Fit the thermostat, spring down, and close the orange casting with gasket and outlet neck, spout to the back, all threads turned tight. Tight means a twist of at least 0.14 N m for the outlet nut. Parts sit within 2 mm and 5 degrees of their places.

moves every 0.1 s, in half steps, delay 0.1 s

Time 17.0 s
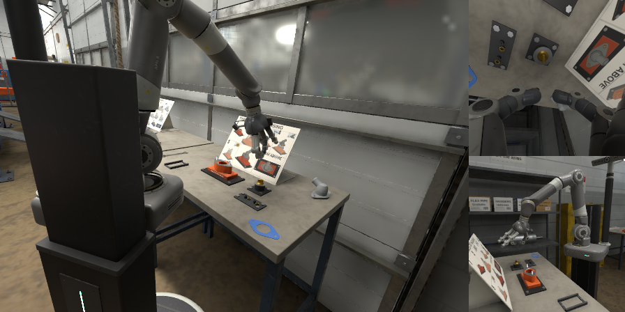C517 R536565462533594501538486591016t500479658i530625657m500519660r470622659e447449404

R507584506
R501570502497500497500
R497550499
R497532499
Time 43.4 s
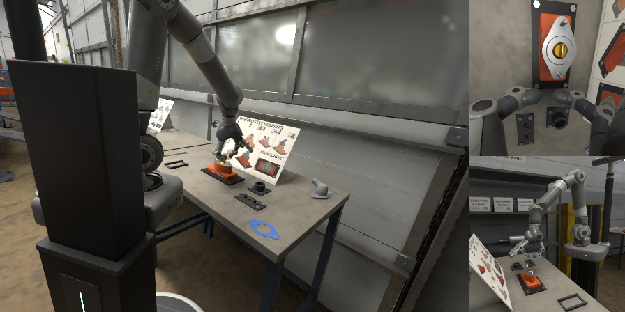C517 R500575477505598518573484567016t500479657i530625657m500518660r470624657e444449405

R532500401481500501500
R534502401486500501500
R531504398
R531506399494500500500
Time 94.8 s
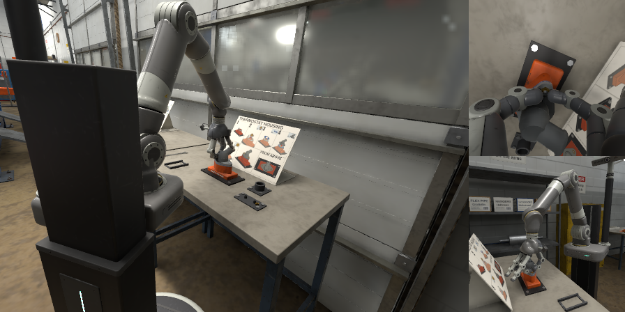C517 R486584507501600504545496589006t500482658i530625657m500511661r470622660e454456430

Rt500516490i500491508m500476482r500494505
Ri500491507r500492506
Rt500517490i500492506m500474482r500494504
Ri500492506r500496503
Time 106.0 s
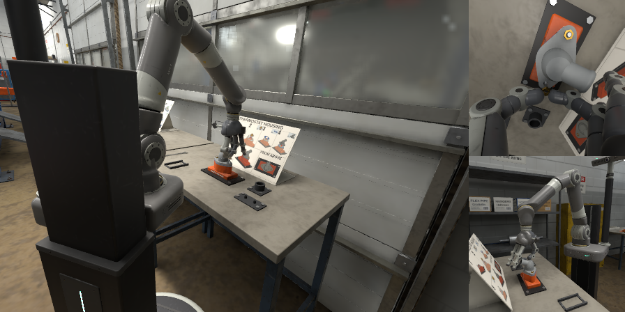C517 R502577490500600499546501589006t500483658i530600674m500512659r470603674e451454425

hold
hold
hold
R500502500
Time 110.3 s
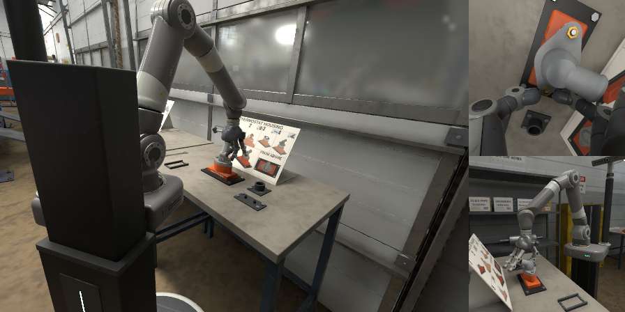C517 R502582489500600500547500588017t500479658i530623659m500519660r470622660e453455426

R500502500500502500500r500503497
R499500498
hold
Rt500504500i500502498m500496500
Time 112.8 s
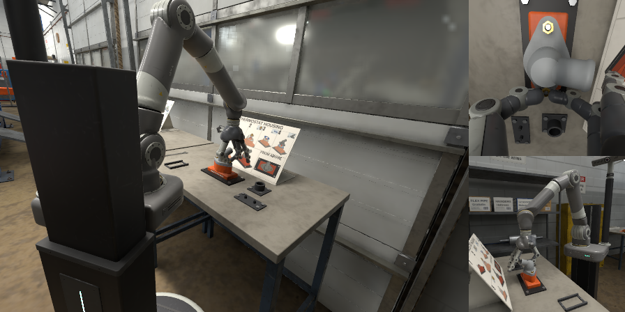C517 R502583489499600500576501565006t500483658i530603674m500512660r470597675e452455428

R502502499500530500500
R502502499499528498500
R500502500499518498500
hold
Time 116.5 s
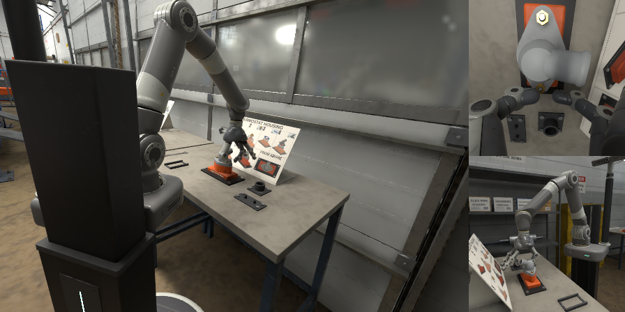C517 R504583490499600499572501569019t500476659i530625657m500519660r470624657e454456430

R463504476
R486500465
R516498474
R526504473
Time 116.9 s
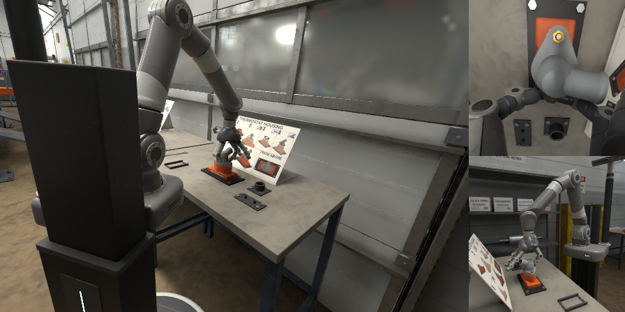C517 R498584489500600500572500569021t500478658i530625657m500523661r470624657e451454427

R522502470m500495498
R529498497m500495498
R538500530m500498499
R517502536
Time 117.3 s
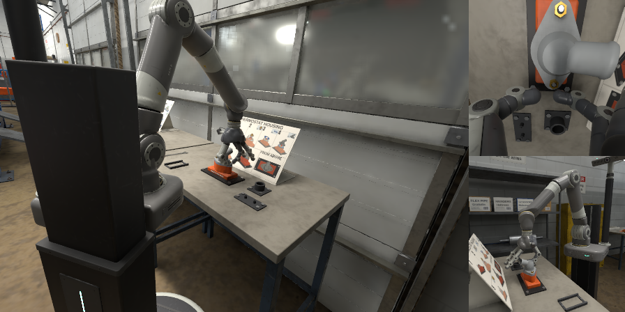C517 R504584485500600500572500569017t500479658i530625657m500519660r470624657e453455426

R484500526m500501501
R474498526
R473502534t500501500
R466504511t500503499
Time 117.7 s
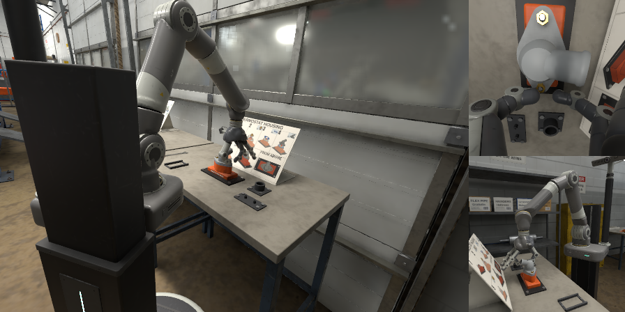C517 R504583490499600499572501569019t500476659i530625657m500519660r470624657e454456430

R463504476
R486498465
R514498475
R524504473m500496498
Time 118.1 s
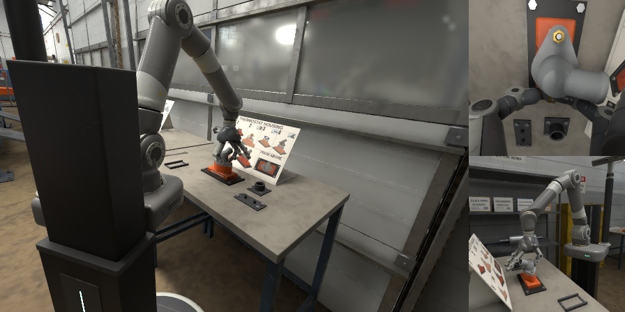C517 R498583489500600500572500569021t500478658i530625657m500523662r470624657e451454427

R522502470m500495498
R531500496m500495498
R540500530
R517502536m500499500
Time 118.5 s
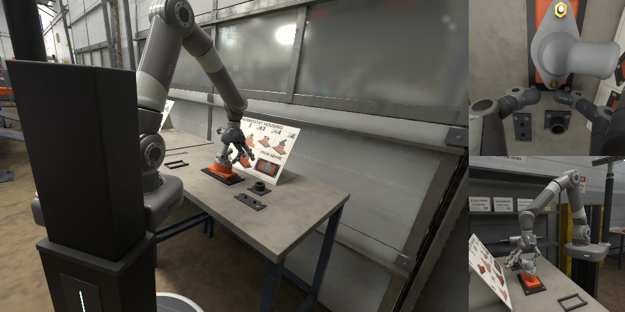C517 R504584485500600500572500569017t500479658i530625657m500519660r470624657e453455427

R484500526m500501500
R472498526
R469502536t500500501
R452502521
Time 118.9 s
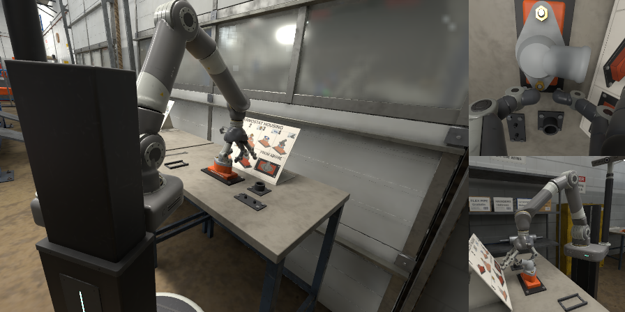C517 R506584489500600499572501569018t500477658i530625657m500519660r470624657e454456430

R441504498502500499500
R480502471t500503499
R521498472
R538502483m500498500
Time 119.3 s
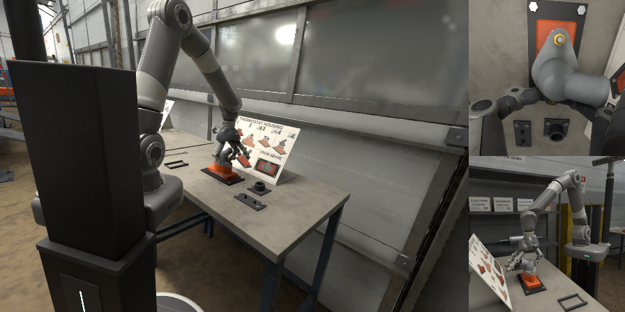C517 R498584489500600500572500570020t500478658i530625657m500521660r470624657e450454427

R539502485
R526498490
hold
hold
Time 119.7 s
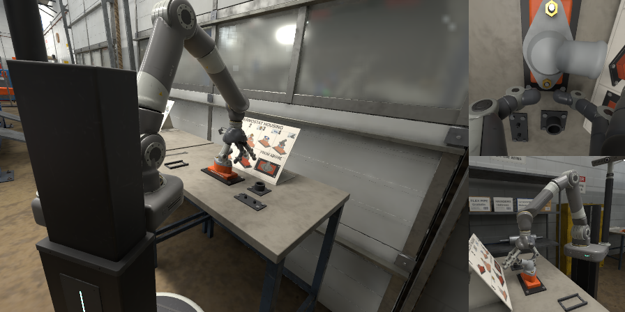C517 R505584486500600500572500569018t500478658i530625657m500519660r470624657e453455427

R498500501
R501500502
R511500513
R517500521
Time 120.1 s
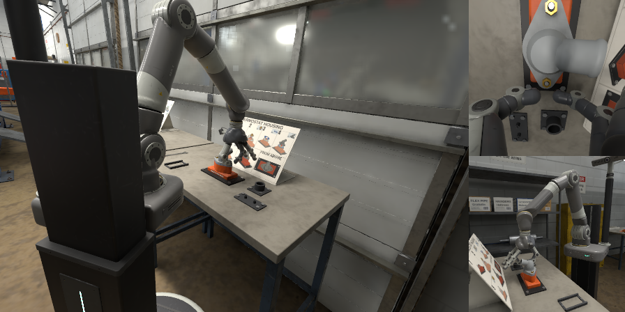C517 R505584486500600500572500569017t500478658i530625657m500519660r470624657e453455427

R500500522
R478500520
R472498526
R471500535
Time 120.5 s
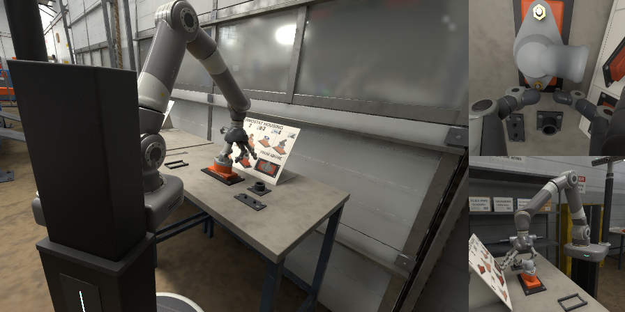C517 R506584489500600499572501569018t500478658i530625657m500519660r470624657e454456430

R466502511
R464504475t500505499
R486498465t500502499
R514498475t500501500
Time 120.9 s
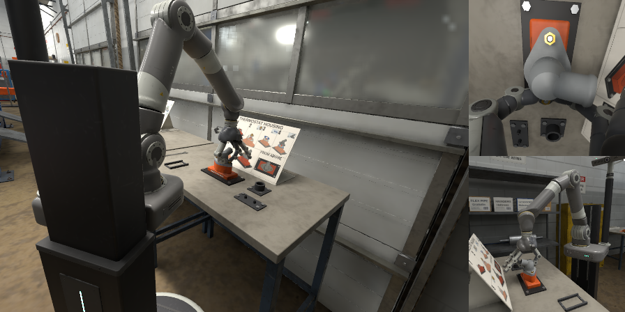C517 R499584490500600500572500569018t500478658i530625657m500519660r470624657e451455428

R526504473
R524502469
R531500496m500495498
R538500530m500497499
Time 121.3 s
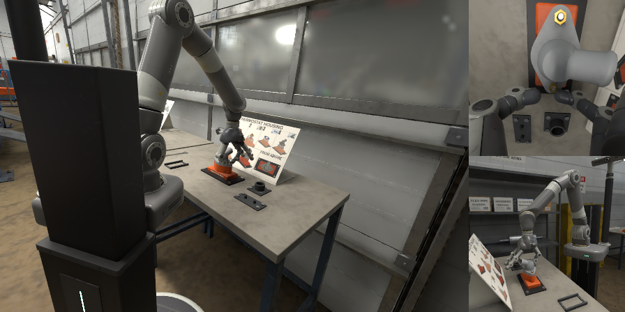C517 R502584485500600500572500569019t500479658i530625657m500521661r470624657e451454425

R517502536m500499500
R486500525m500501501
R472498528
R469502536m500501500
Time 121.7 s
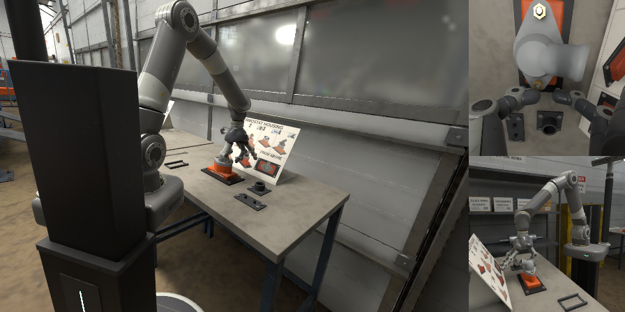C517 R506584489500600499572501569017t500478658i530625657m500519660r470624657e454456430

R450504520t500501500
R433504499
R460502490
R514498475
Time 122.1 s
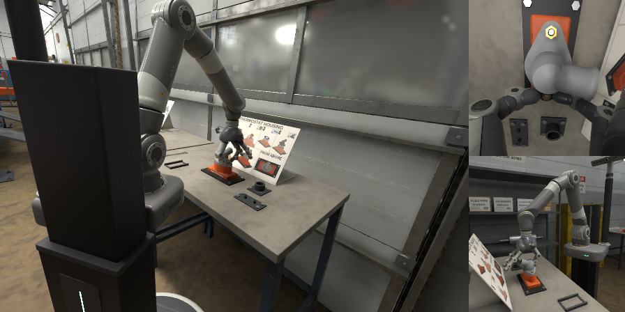C517 R498584490500600500572500570018t500478658i530625657m500519660r470624657e451455428

R531500470
R526502468m500496499
R531500496
R540500530
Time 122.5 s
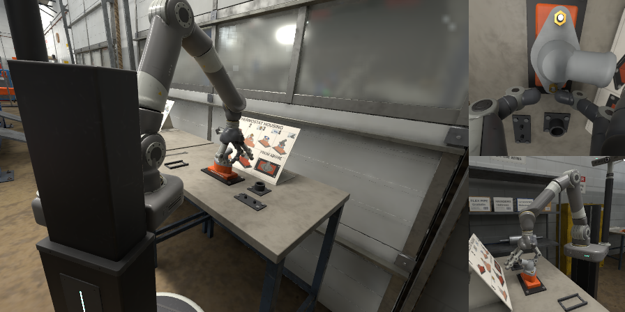C517 R502584485500600500572500569019t500478658i530625657m500521660r470624657e451454426

R517502536
R482500524
R472498526
R466500535
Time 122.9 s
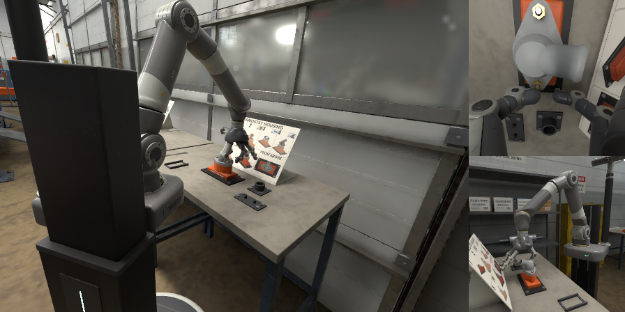C517 R507584489500600499572501569017t500478658i530625657m500519660r470624657e454456430

R459500516
R460502479t500505499
R486500465
R515498473t500501500
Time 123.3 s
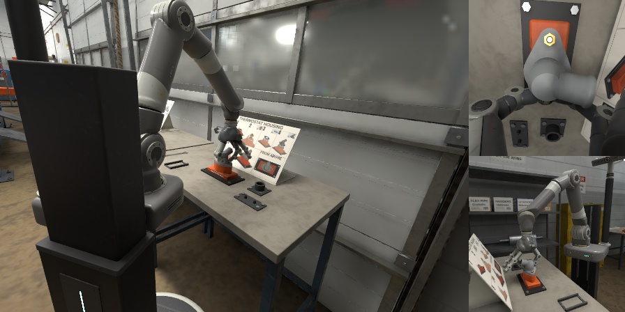C517 R498584491500600500572500569018t500478658i530625657m500519660r470624657e451455428

R528502472
R526502468
R531500496
R536500531
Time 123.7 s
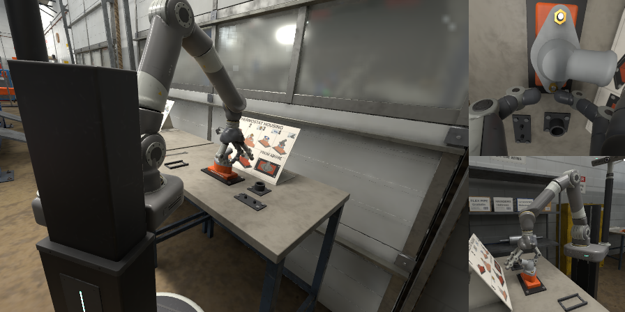C517 R502584485500600500572500569018t500479658i530625657m500520660r470624657e451454426

R517502536
R485500523
R472498528
R469502536
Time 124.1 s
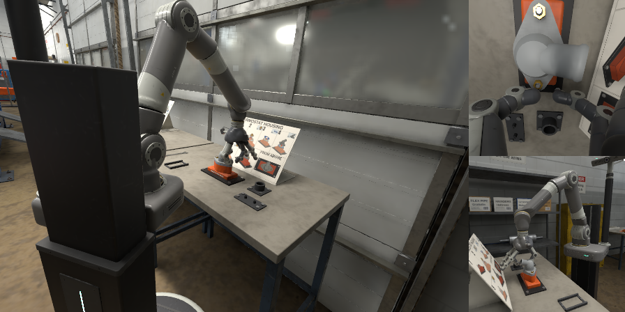C517 R506584489500600499572501569017t500478658i530625657m500519660r470624657e454456430

R451502522t500501499
R434504500
R467502483t500503499
R519498473t500501500
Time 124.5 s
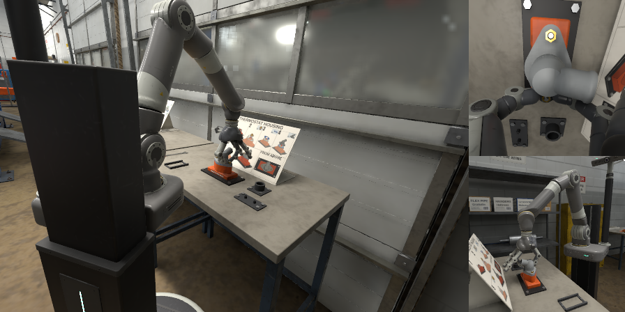C517 R498584491500600500572500570018t500478658i530625657m500519660r470624657e451455428

R542500481
R544502481
R526500490
hold
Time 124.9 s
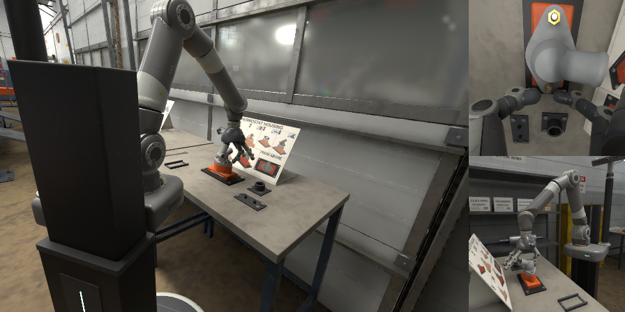C517 R504584486500600500572500569017t500478658i530625657m500519660r470624657e452455427

hold
hold
R511500511
R517500521
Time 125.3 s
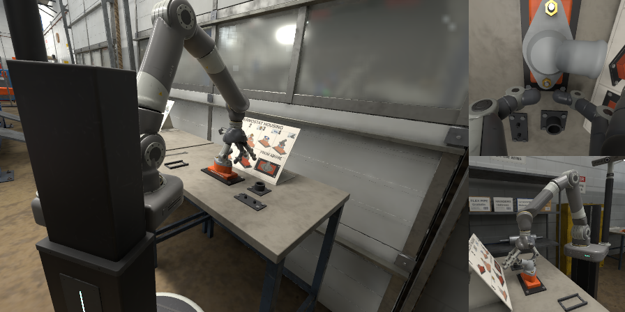C517 R505584486500600500572500569017t500478658i530625657m500519660r470624657e453455427

R501500523
R479500519
R474498526
R466500535
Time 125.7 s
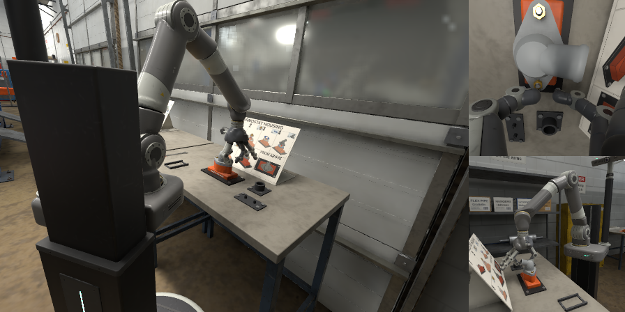C517 R507584489500600499572500569017t500479658i530625657m500519660r470624657e454456430

R445500519
R429500500
R443498497
R504498483
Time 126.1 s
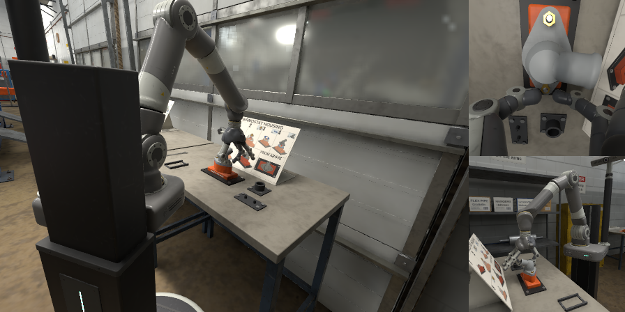C517 R500584489499600500572500570016t500479658i530625657m500519660r470624657e451455428

R533502470m500499499
R534502461m500498499
R533500491m500497499
R540500530
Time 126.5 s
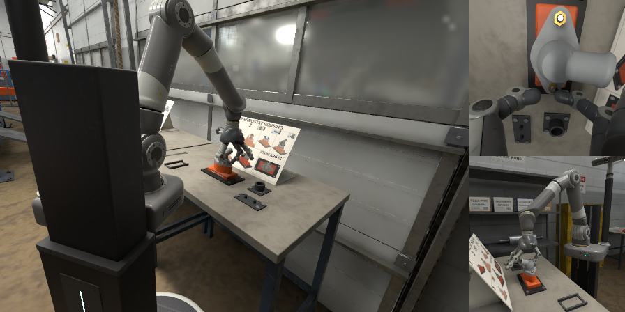C517 R502584485500600500572500569019t500479658i530625657m500521660r470624657e451454426

R517502538
R482500524
R460498514
R452502515
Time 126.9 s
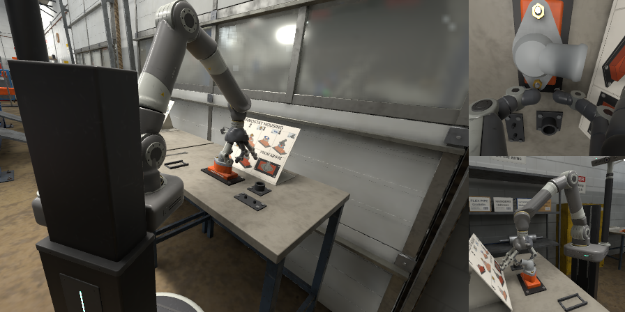C517 R507584489500600499572501569017t500479658i530625657m500519660r470624657e454456430

R444500509
R437498503t500495502
R473498498
R521502481t500499501
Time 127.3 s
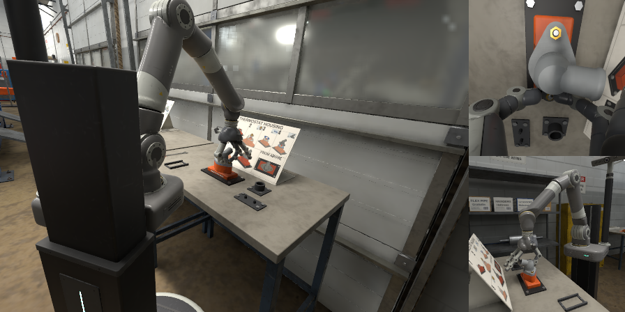C517 R498584490500600500572500569018t500479658i530625657m500520660r470624657e450455427

R533502470
R532502462t500501500
R534500493m500496499
R540500530
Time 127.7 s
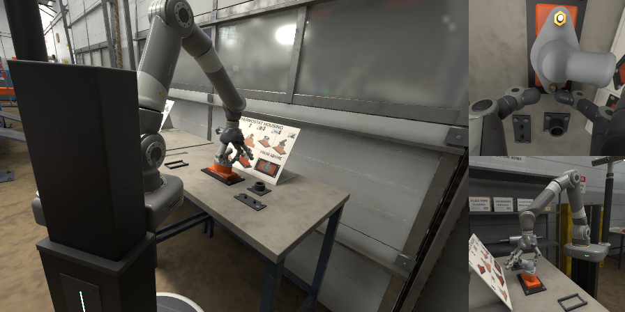C517 R502584485500600500572500569019t500478658i530625657m500521661r470624657e451454426

R515502537m500499500
R481500523
R460498514m500501500
R452500515t500499500
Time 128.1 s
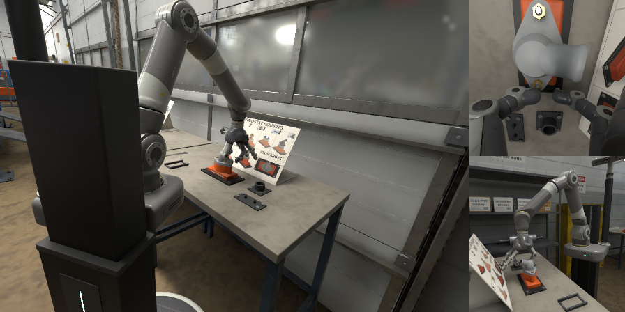C517 R507584489500600499572500569016t500479658i530625657m500519660r470624657e454456430

R444500511
R438498505t500496501
R457496504t500494502
R516500485t500498501
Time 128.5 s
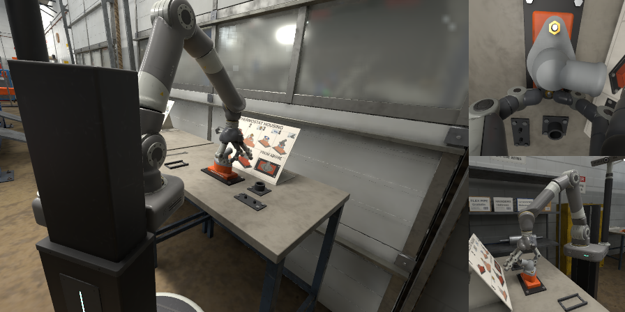C517 R498584489500600500572500569018t500480657i530625657m500521661r470624657e451455427

R546500480m500498499
R552502475m500498500
R529500486
hold
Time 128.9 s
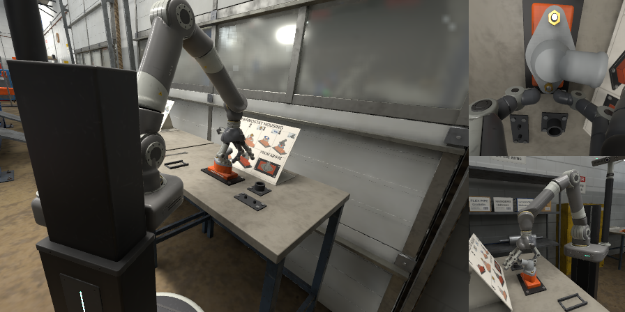C517 R504584486500600500572500569018t500478658i530625657m500520660r470624657e452455428

hold
R498498501
R501500504
R510500513
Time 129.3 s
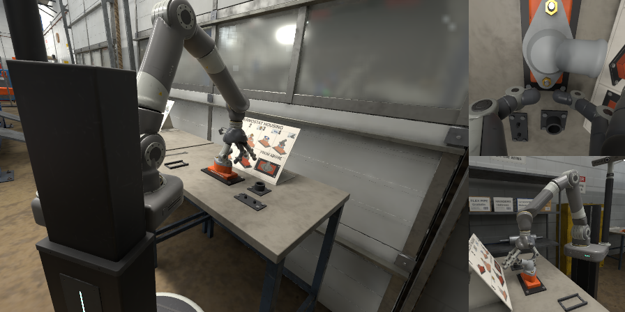C517 R505584486500600500572500569018t500478658i530625657m500519660r470624657e453455427

R516500519
R501500519
R479500517
R464498512
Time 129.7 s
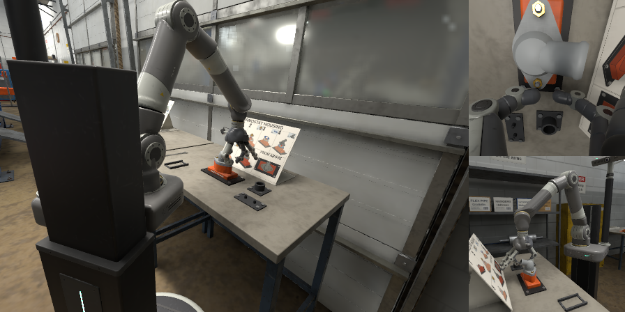C517 R507584489500600500572501569018t500478658i530625657m500519660r470624657e454456430

R452500515
R446500511
R464500491
R500498478
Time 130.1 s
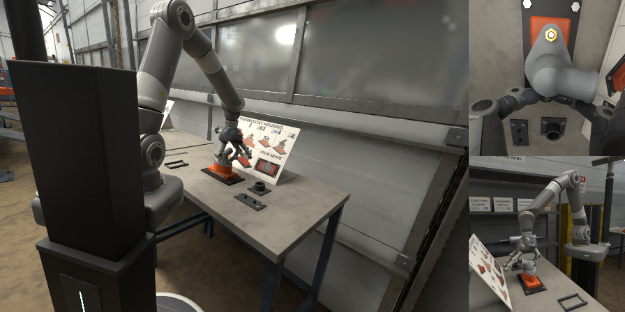C517 R499584491500600500572500569017t500478658i530625657m500519660r470624657e451455428

R524500480
R533502470m500499499
R540502459
R559502475
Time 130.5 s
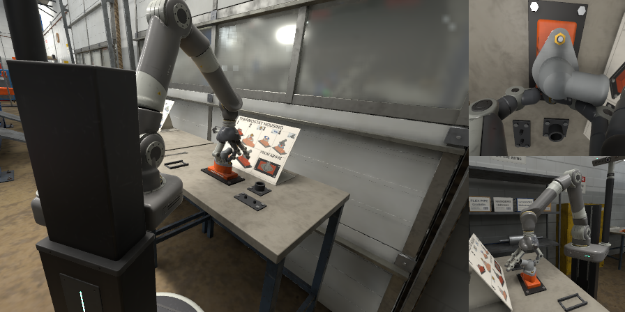C517 R498584489500600500571500571018t500478658i530625657m500519660r470624657e450454427

R578502495
R552502505
R484500524
R454498520
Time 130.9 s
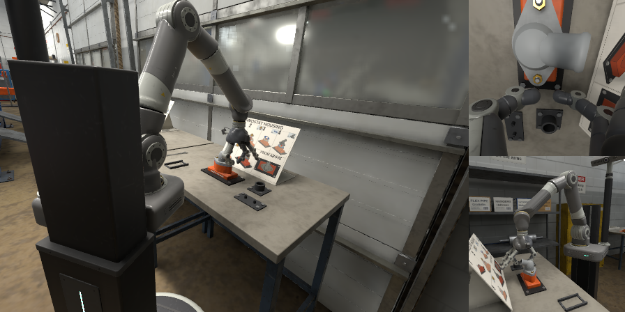C517 R509584488499600500572501569018t500478658i530625657m500519660r470624657e454456430

R452498515
R449500512t500501499
R465502488
R502498478
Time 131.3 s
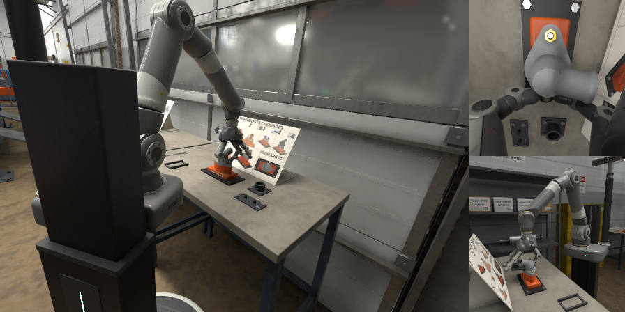C517 R499584491500600500572500569018t500478658i530625657m500519660r470624657e451455428

R527498481
R544502481
R552502475
R536500483
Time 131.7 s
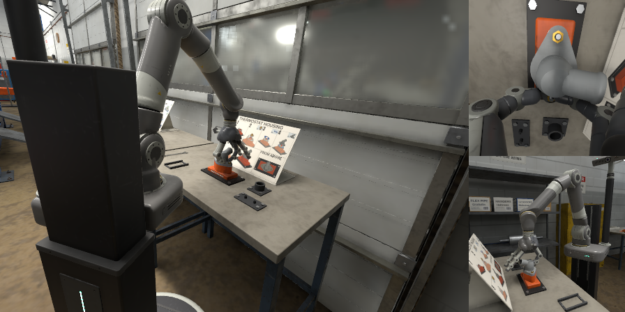C517 R501584488500600499572500570018t500478658i530625657m500520660r470624657e451455427

hold
R495500504
hold
hold
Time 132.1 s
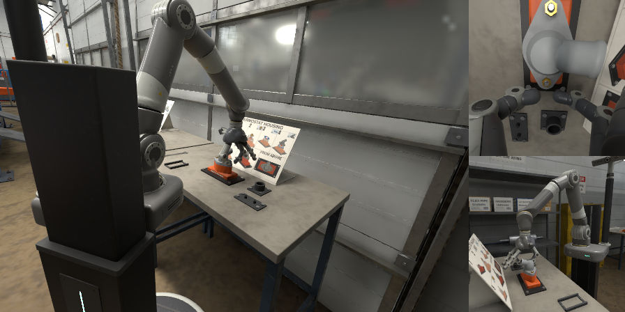C517 R505584486500600500572500569018t500478658i530625657m500519660r470624657e453455428

R495500504502492499500
R491498510503486497500
R488498513503482497500
R486498514503482497500
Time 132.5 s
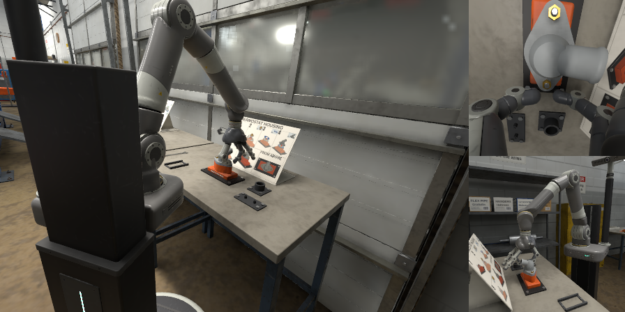C517 R504584487501600501568499573018t500478658i530625657m500519660r470624657e452455427

R491500510503484497500
R494498507502488499500
hold
R498500501
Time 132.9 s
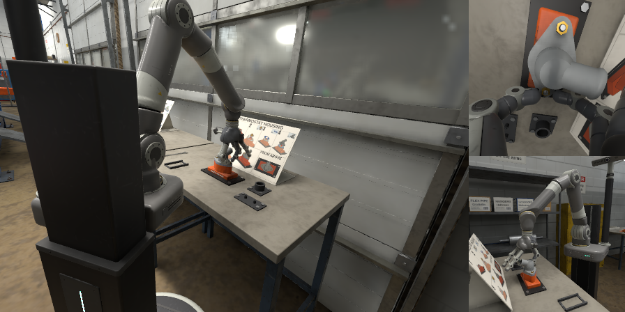C517 R502584489502600503559496581018t500478658i530625657m500519660r470624657e451454426

hold
hold
Rt500504500m500496500
Rt500505500m500495500
Rm500495500
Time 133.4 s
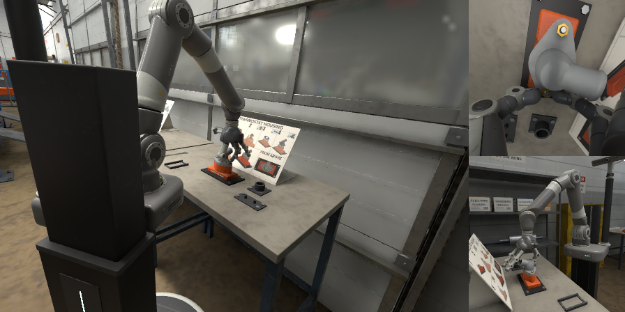C517 R502584490502600503559496581014t500480658i530625657m500518660r470624657e451454426

Rt500504500m500495500
Rt500503500m500495500
Rt500498500m500495500
Rt500498500m500498500
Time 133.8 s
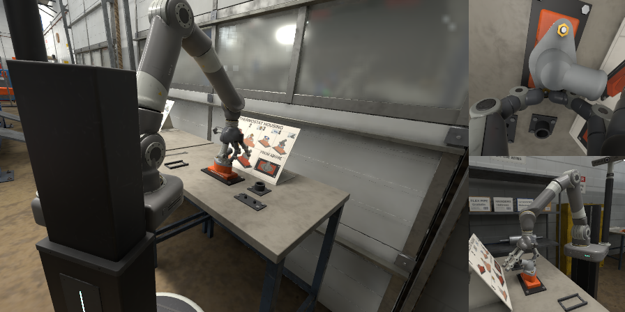C517 R502584490502600503559496581006t500483658i530625657m500512660r470624657e451454426

Rt500505497i500498502m500491495r500499502
Rt500512493i500495505m500483488r500496503
Rt500516490i500491508m500476482r500493506
Rt500516490i500491507r500493506
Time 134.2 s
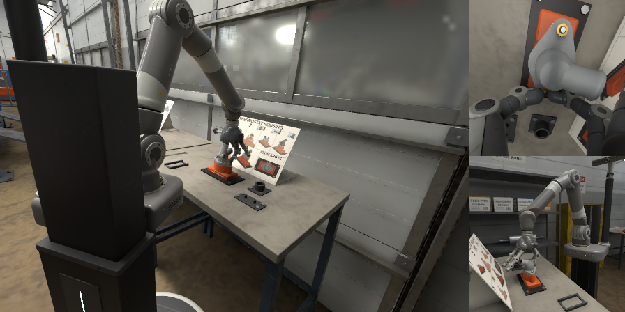C517 R502584490502600503559496581005t500483658i530622660m500512660r470622659e451454426

Rt500517490i500492506m500474482r500492506
Ri500492506r500492506
Ri500492505r500492506
Ri500492505r500492505
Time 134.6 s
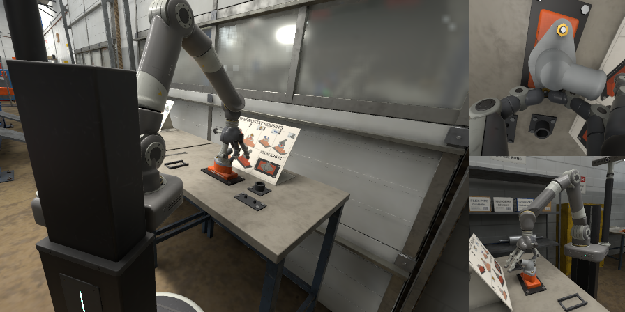C517 R502583490502600503559496581005t500483658i530612667m500512661r470613666e451454426

R500502500502502499500r500492505
R500502500502514499500i500493504r500492505
R500502500500528500500r500492505
R500502500500534500500i500494503r500491504
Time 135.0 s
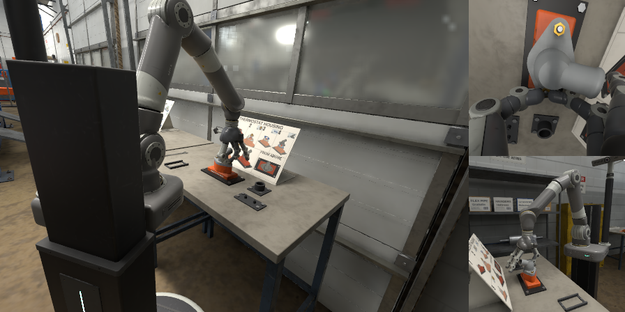C517 R502583490503600503565496576005t500484658i530603673m500512661r470604672e451454426

R500502500500534500500r500494503
R500502500500534500500
R502502499500536500500i500497501r500497501
R502502499500536500500
